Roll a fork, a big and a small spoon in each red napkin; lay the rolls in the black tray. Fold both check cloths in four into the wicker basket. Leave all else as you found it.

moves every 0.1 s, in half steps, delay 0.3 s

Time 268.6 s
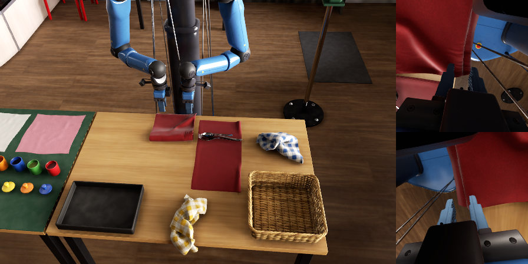C545 R452782570500600500490500400028e400733630 L485782566500600500509501600029e548733615

hold
R500496500 L500496500
R500484500e500484500 L500482500e500484498
R500466500e500466500 L500466500e500466498
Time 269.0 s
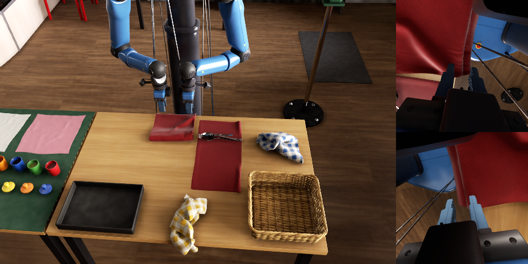C545 R452782570500600500490500400028e400733630 L485782566500600500509501600029e548733615

R500456500e500458500 L500456500e500458498
R500452500e502460500 L500452500e498460499
R500454500e502460500 L500454500e498460499
R500462500e500460500 L500462500e500460500
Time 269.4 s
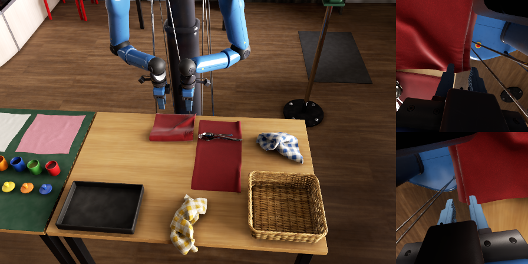C545 R452776570500600500490500400028e400730630 L485776566500600500509500600029e548730615

R500476500e499462502 L500476502e502464500
hold
L500500500
hold
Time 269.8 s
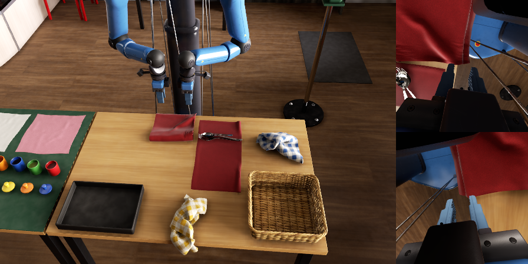C545 R452767570500600499490499400028e400721629 L485767566500600499509501600029e548721614

hold
hold
R505500486500500500506 L511498487
R509500471500500500517 L523498474500500500506
R514500455 L534500461
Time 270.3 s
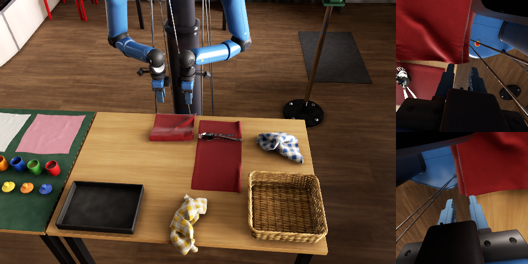C545 R452767570500600500490500400028e400718630 L485767566500600500509500600029e548718615

R519500442500500500527 L544500450500500500509
R520500438 L546500444
R520500438500500500510 L546500442500500498511
R520500440 L541500441
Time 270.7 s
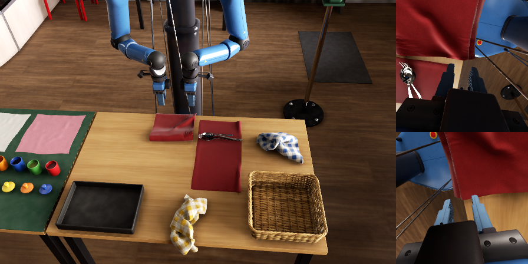C545 R454767564500600500490500400043e405720626 L490766560500600500509500600029e545719617

R520500440500500500509 L536502438
R520504440 L529502433
R522508439500500500506 L527502432
R523512441 L527502432
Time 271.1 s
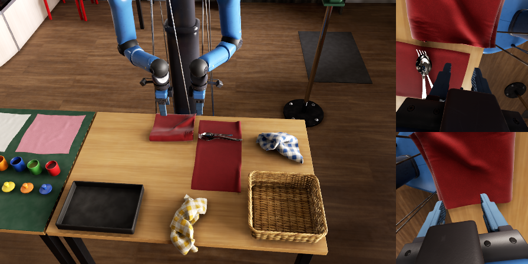C545 R459767548500600500490500400072e416723612 L500767546500600500509500600040e534721616

R524516445500498500504 L525502432
R521518452 L521500441
R517516461 L517500453
R514510472 L512500466
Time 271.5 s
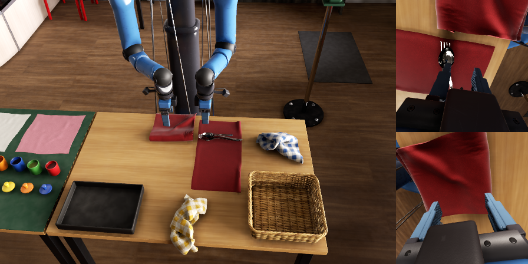C545 R464769535500600501491501400085e423722601 L506767530500600500509500600040e528723604

R508506482 L509500477
R504502491 L503500489
L501498496500500500500
L500498500
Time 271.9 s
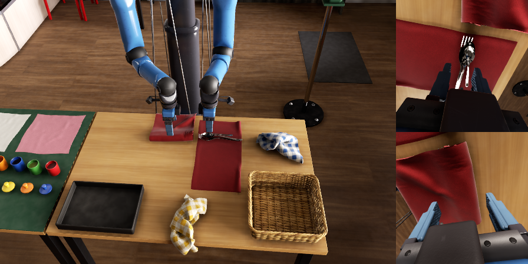C545 R467772527500600501491501400085e426722595 L509768521500600500509500600040e526723598

hold
hold
hold
R500508502
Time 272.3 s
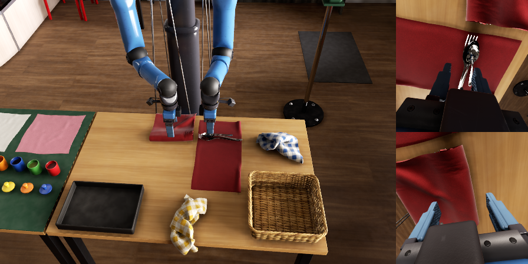C545 R467773526500600500491500400085e427721594 L510768520500600500509500600040e526723597

R500516502
R500524502
R500530502
R499534502
R499534502
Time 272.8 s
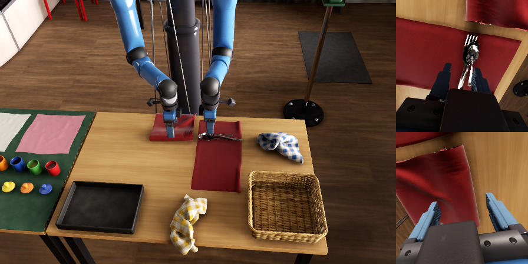C545 R467775526500600500491500400085e427721595 L510768520500600500509500600040e526723597

R500530502
R500524502
R500516502
R500510500
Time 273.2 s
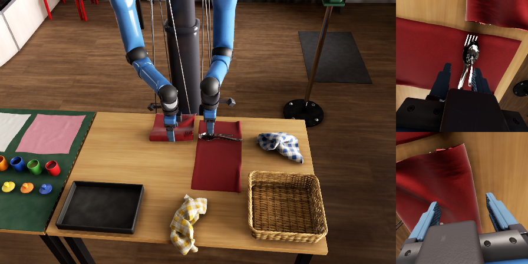C545 R467783527500600501491501400085e427722595 L510768520500600500509500600040e526723597

hold
R500500500
R500500500498500500494
hold
